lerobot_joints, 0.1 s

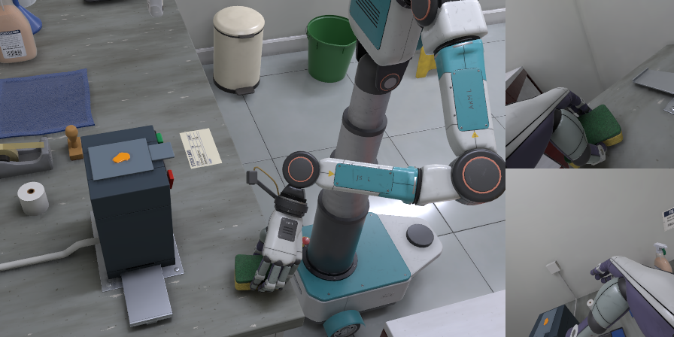R joints 66 41 -43 131 -142 77 -62, 511 -29 455, 39 81 -43, 91 -41 4, 93, tips 15 -10 122, 21 103 119, 4 105 123, -13 105 119, -28 101 98. L joints 2 57 -21 111 5 -81 114, 454 441 36, 35 0 -94, -28 -95 -10, 53, tips 16 -12 122, 21 -79 123, 4 -81 122, -13 -78 120, -28 -79 107. Torso joints 548. Camera 704 1041 1004, -24 -65 -72, -95 30 5
{"right_j1.pos": 65.6, "right_j2.pos": 40.6, "right_j3.pos": -43.2, "right_j4.pos": 131.2, "right_j5.pos": -141.6, "right_j6.pos": 77.4, "right_j7.pos": -61.6, "right_grip.pos": 100, "right_thumb_x.pos": 14.8, "right_thumb_y.pos": -9.7, "right_thumb_z.pos": 122.0, "right_index_x.pos": 21.3, "right_index_y.pos": 103.4, "right_index_z.pos": 119.1, "right_middle_x.pos": 3.9, "right_middle_y.pos": 105.1, "right_middle_z.pos": 122.9, "right_ring_x.pos": -12.6, "right_ring_y.pos": 105.4, "right_ring_z.pos": 119.5, "right_little_x.pos": -28.4, "right_little_y.pos": 101.5, "right_little_z.pos": 98.4, "left_j1.pos": 2.0, "left_j2.pos": 56.7, "left_j3.pos": -21.0, "left_j4.pos": 111.1, "left_j5.pos": 5.4, "left_j6.pos": -81.1, "left_j7.pos": 113.7, "left_grip.pos": 56, "left_thumb_x.pos": 16.1, "left_thumb_y.pos": -12.3, "left_thumb_z.pos": 122.0, "left_index_x.pos": 21.1, "left_index_y.pos": -78.9, "left_index_z.pos": 123.0, "left_middle_x.pos": 4.2, "left_middle_y.pos": -80.6, "left_middle_z.pos": 122.3, "left_ring_x.pos": -12.5, "left_ring_y.pos": -77.8, "left_ring_z.pos": 119.8, "left_little_x.pos": -28.1, "left_little_y.pos": -78.5, "left_little_z.pos": 107.1, "t1.pos": 547.7}

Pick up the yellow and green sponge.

{"right_j1.pos": 65.6, "right_j2.pos": 40.6, "right_j3.pos": -43.2, "right_j4.pos": 131.2, "right_j5.pos": -141.6, "right_j6.pos": 77.3, "right_j7.pos": -61.6, "right_grip.pos": 100, "right_thumb_x.pos": 14.8, "right_thumb_y.pos": -9.7, "right_thumb_z.pos": 122.0, "right_index_x.pos": 21.3, "right_index_y.pos": 103.4, "right_index_z.pos": 119.1, "right_middle_x.pos": 3.9, "right_middle_y.pos": 105.1, "right_middle_z.pos": 122.9, "right_ring_x.pos": -12.6, "right_ring_y.pos": 105.3, "right_ring_z.pos": 119.5, "right_little_x.pos": -28.4, "right_little_y.pos": 101.5, "right_little_z.pos": 98.4, "left_j1.pos": 3.6, "left_j2.pos": 58.2, "left_j3.pos": -19.1, "left_j4.pos": 114.9, "left_j5.pos": 8.6, "left_j6.pos": -85.1, "left_j7.pos": 111.5, "left_grip.pos": 39, "left_thumb_x.pos": 15.1, "left_thumb_y.pos": -16.3, "left_thumb_z.pos": 122.0, "left_index_x.pos": 21.1, "left_index_y.pos": -74.2, "left_index_z.pos": 123.0, "left_middle_x.pos": 4.2, "left_middle_y.pos": -79.0, "left_middle_z.pos": 123.3, "left_ring_x.pos": -12.5, "left_ring_y.pos": -74.5, "left_ring_z.pos": 119.7, "left_little_x.pos": -27.1, "left_little_y.pos": -76.2, "left_little_z.pos": 108.0, "t1.pos": 547.7}
